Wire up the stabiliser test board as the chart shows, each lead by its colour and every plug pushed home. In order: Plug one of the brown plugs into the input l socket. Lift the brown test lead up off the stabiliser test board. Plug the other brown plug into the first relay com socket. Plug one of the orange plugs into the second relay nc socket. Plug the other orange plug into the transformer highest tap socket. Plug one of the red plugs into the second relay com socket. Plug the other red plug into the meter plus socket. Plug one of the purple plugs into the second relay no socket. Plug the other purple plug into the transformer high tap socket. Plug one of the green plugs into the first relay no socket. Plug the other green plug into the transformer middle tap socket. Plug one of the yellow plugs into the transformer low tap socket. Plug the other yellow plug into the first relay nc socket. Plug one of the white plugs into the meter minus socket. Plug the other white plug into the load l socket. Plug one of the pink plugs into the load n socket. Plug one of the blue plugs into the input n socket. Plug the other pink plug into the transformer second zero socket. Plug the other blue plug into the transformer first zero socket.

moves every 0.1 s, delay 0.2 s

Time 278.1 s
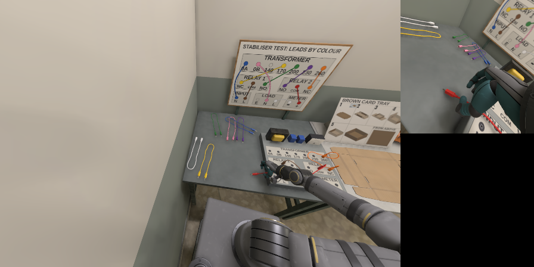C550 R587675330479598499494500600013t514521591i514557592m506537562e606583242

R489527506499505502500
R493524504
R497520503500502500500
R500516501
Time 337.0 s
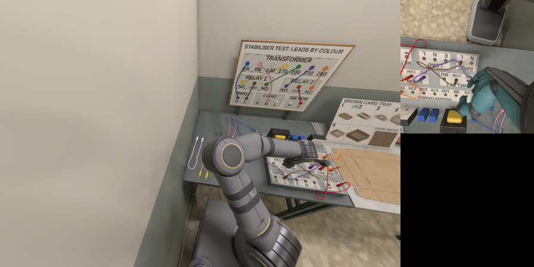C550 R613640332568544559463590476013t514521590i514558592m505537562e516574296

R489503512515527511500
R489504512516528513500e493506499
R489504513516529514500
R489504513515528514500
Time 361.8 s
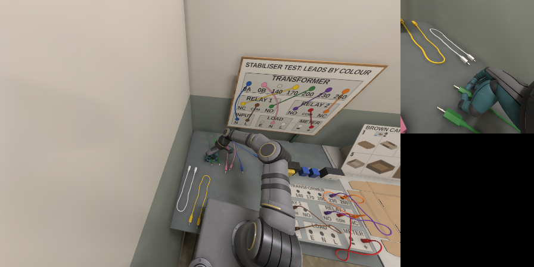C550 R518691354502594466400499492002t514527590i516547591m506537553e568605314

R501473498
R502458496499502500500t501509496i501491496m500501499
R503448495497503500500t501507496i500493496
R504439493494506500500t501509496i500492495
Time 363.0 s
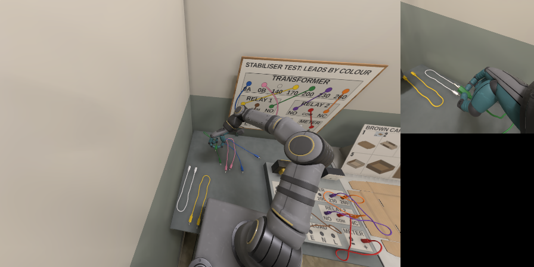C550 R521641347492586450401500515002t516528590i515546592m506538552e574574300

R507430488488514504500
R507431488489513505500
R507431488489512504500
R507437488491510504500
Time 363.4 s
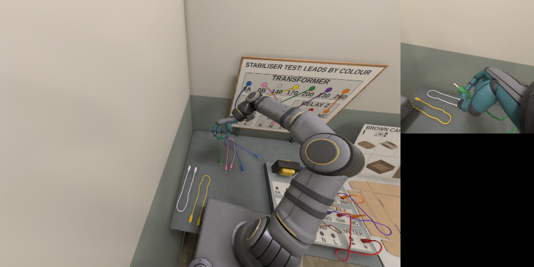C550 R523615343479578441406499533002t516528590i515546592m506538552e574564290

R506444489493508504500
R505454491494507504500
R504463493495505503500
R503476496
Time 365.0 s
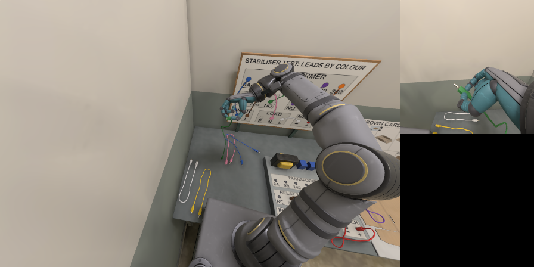C550 R525581336463566435413499549002t515527591i515546592m506538552e570555277

B452496501
B463496501
B476497500
hold
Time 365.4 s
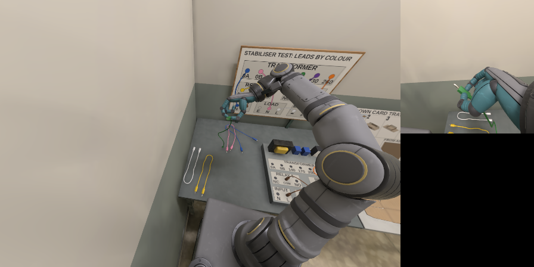C550 R526581337463566435413499549002t515527591i515546592m506538552e570555279

hold
hold
hold
hold
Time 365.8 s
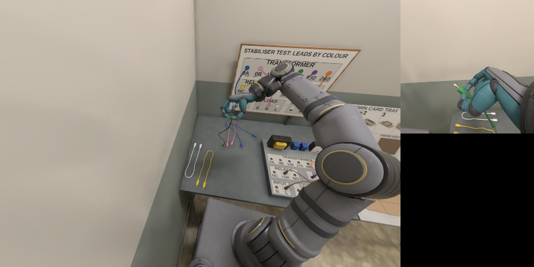C550 R526581337463566435413499549002t515527591i515546592m506538552e570555278

hold
hold
hold
hold
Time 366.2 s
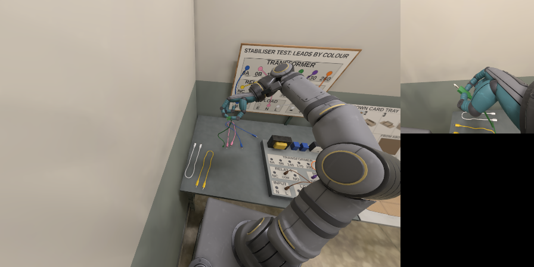C550 R525581337463566435413499549002t515527591i515546592m506538552e570555278

hold
hold
hold
R511499493497503497500
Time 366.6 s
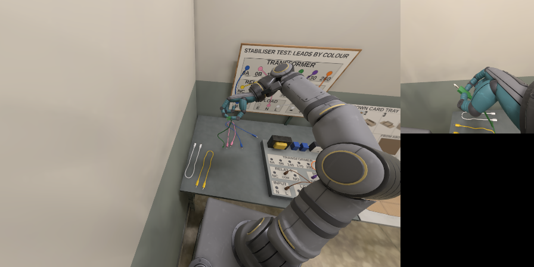C550 R525581337463566435413499549002t515527591i515546592m506538552e570555278

R524500486493506493500
R537503479489510489500
R545507476485512485500t500506498i501494496
R550511476482515482500t501507497i502492495
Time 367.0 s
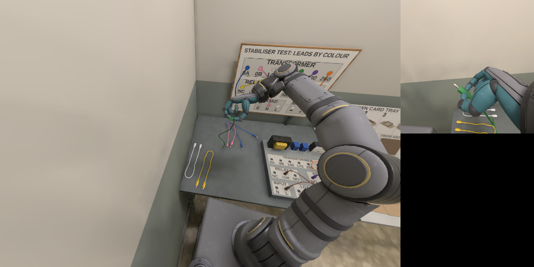C550 R529581334463565434415504552002t515527591i515546592m506538552e569553275

R552514478481516480500t501508496i502491494
R552516482481517479500t501510495i502490493
R551518486481517478500t501511495i501489492
R550520489481518477500t501512494i501488491
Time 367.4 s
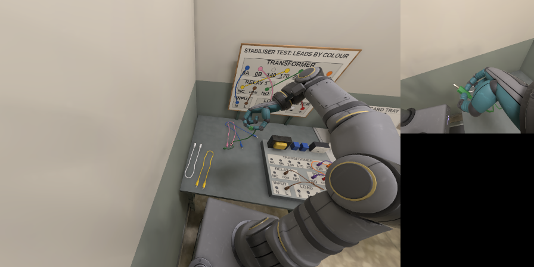C550 R546585326463559428429532563002t515527591i517546592m506538552e566550268

R548522492481518477500
R546523495482517477500
R544523498483516476500
R543524500484516475500
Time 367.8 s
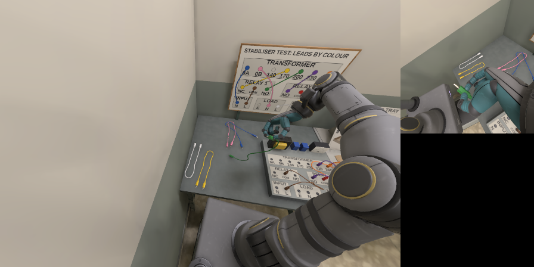C550 R564591321461551424457563564002t515527591i517546592m506538552e567550267

R542524501484516474500
R541525502485516474500
R541525502486515473500
R541525502488514473500
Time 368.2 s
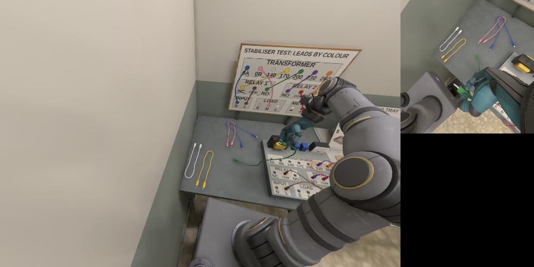C550 R579600320459547421492584554002t515527591i517546592m506538552e571553271

R541525502489513472500
R542526502489512471500
R542526502490511470500
R543526502491510469500e508512515
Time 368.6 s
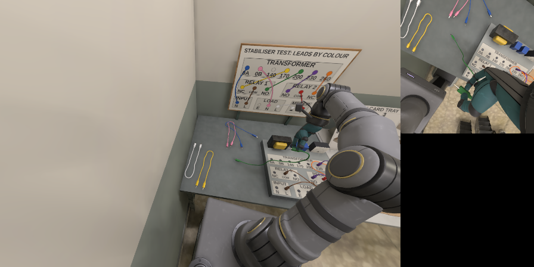C550 R594609321460547421530588538002t515527591i517546592m506538552e574556276

R543527502492509469500
R544530503494507468500
R544533503495506467500
R544538503496504466500
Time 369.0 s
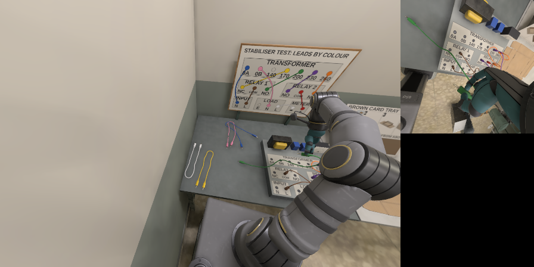C550 R610618321467551421564574521002t515527591i517546592m506538552e577561282

R543545503497502466500
R537554503498500466500
R529561502499498468500
R517564502500496471500e502528524
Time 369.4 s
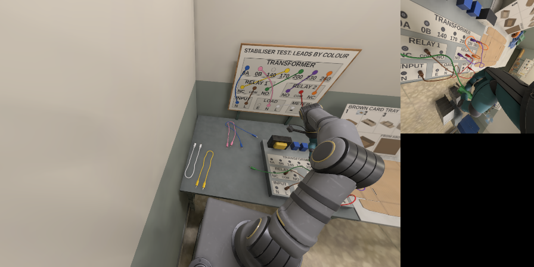C550 R626632322483557419590543511002t515527591i517546592m506538552e579566289

R506563501501495476500t503512494i502489492
R500558501501495484500
R499550501501497491500
R499539501
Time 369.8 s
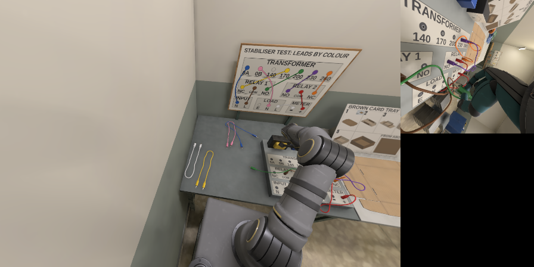C550 R635654322506557418599508513002t515527591i516546591m506538552e580576297

R500528501
R500516500t500513493i503488493
R500507500500499500500t500510496i502492496
Rt499506497i501494497
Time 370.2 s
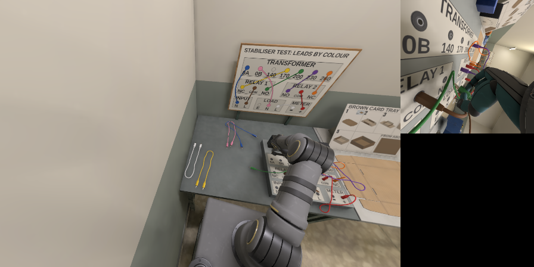C550 R635669322513557419599500515002t516527591i516546591m506538552e580585303

hold
hold
hold
hold
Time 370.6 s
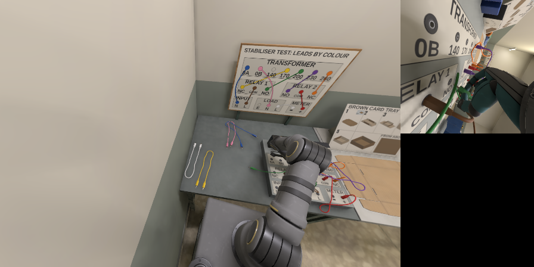C550 R635671322513557419599500516002t515527591i516546592m506538552e581587303

R500500500
hold
hold
R499503501
R499505502
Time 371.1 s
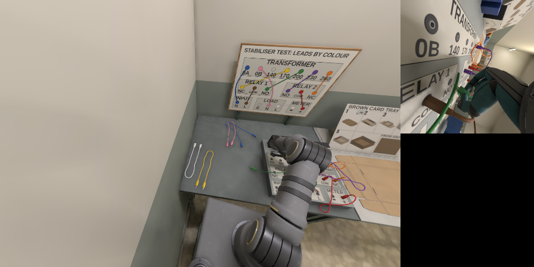C550 R635671322513557419599500516003t515527590i515546592m506538552e581586303

R500506502
R501505501
R501504500
R501503499
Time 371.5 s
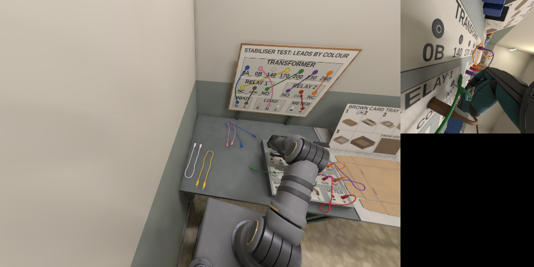C550 R635673323513557419599500516003t515527590i515546592m506538552e581588304

R501502499
R500502500
R499502503
R498501506t502507497
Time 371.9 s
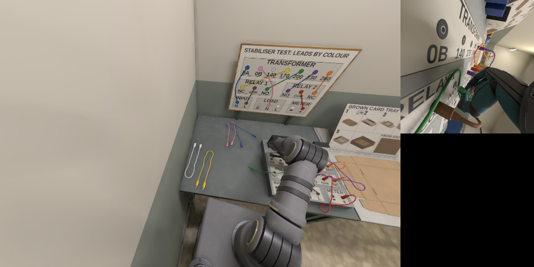C550 R635674323513557419599500516003t515527590i515546592m506538552e581589304

R498501509t503509497i502492495
R498501509t503510496i502491494
R498501507t503511495i502489493
Rt503512494i502488492
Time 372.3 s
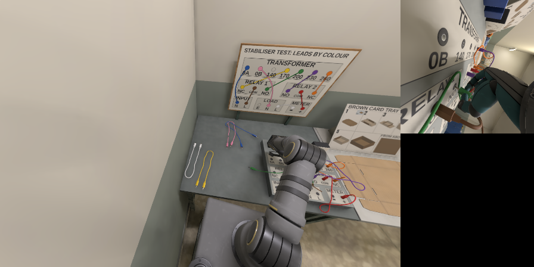C550 R635674325513557419599500516003t514527591i516547592m506538552e580590305

Rt503514493i502487491
hold
hold
hold
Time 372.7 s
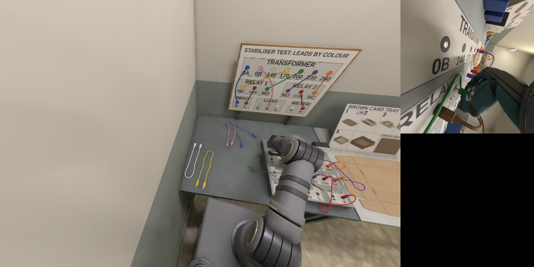C550 R634674326513557419599500516003t515527591i515547592m506538552e580591306

hold
hold
hold
Rt503516492i503485490m500500501
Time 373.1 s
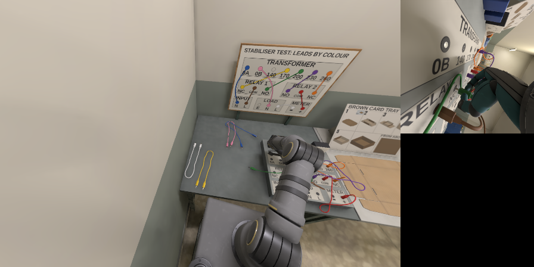C550 R634674326513557419599500516003t515527591i515547592m506538552e580591306

R499501501t504521487i505481485
R499503502t504522487
R499505502i505480484
R500507502
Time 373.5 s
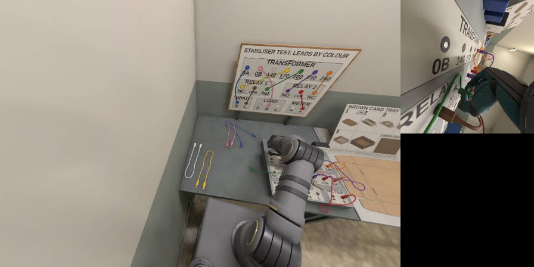C550 R634674326513557419599500516003t515527591i515547592m506538553e580591306

R500507502
R500508502
R499508501
hold
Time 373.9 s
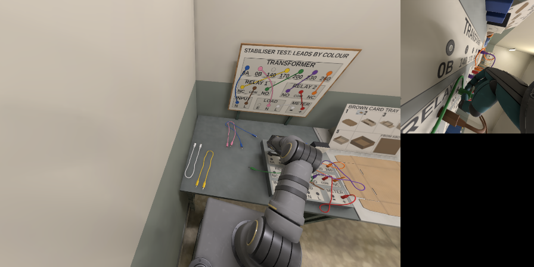C550 R634676327513557419599500516002t513528591i515547593m506538553e580592306

R499504501
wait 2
R499501501t503512494i502488493
R500499500500500500500t501500500i500499500
Rt500499500i500501500
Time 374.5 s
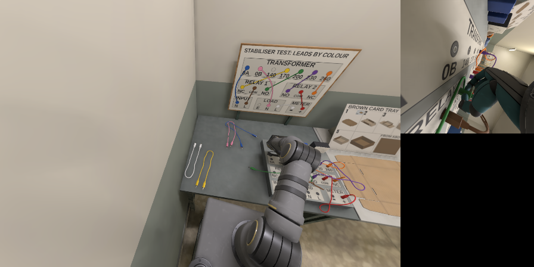C550 R634677327513557419599500516002t513528591i515547593m506538553e580593307

R499499500t500498500i499502500
R500498500t499497500i499503500
R500496502t500497500
R499486504t500493500i499509499m500499503
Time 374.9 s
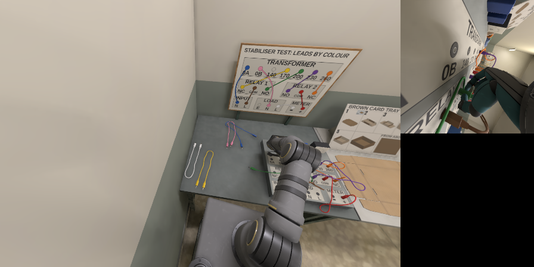C550 R634676326514557419599500516004t513527591i516549593m506538553e580593306

R497473505t501496500i499507499m500498506e499481494
R491457505503497501500t501498499m500498506e495463486
R486445505508494502500m500500505e490447478
R481438504514489504500i500500499m500500504e483433464
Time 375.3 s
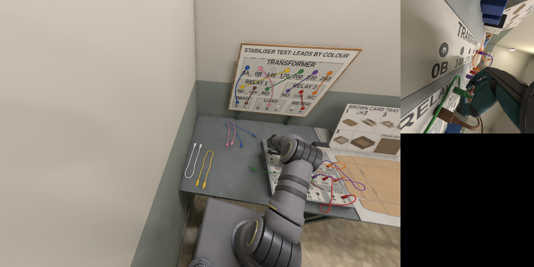C550 R633672327514557419599500516013t513521591i514556592m506537556e579590306

R477437503520485505500e477428451
R473441501523482507500
R470447500524480509500
R465457501523480512500
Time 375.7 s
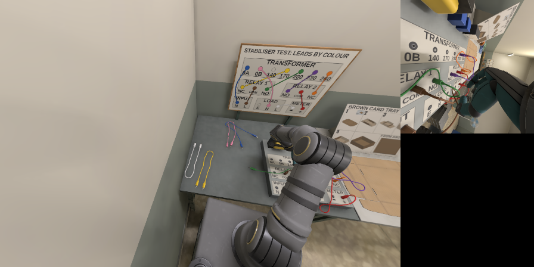C550 R627652330520570431596500529013t514521591i514557591m506536562e574568294

R461468502523480513500
R458487503522481515500
R458504503521481516500
R462522503520480517500
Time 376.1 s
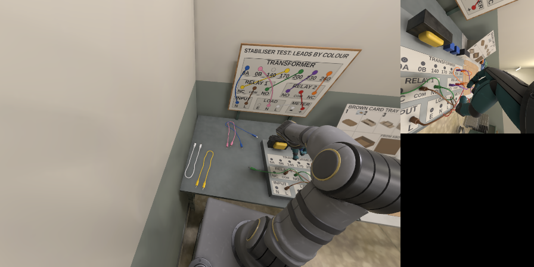C550 R615636331524589461585500552013t514521591i514557591m506536562e561550272

R468531503519481518500
R478530502514485515500
R487523502510489511500
R492518502506492508500
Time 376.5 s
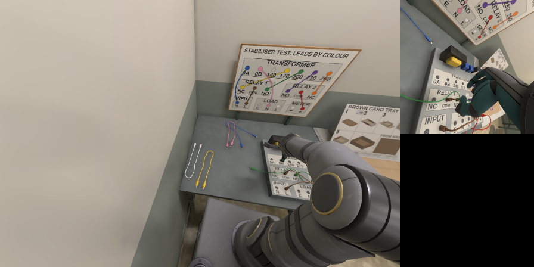C550 R601641333511599489570500571013t514521591i514557591m506536562e553546261

R494516502506494508500
R493517500505494508500e503502511
R492517500505494508500e499503514
R489526501506491510500e502506526
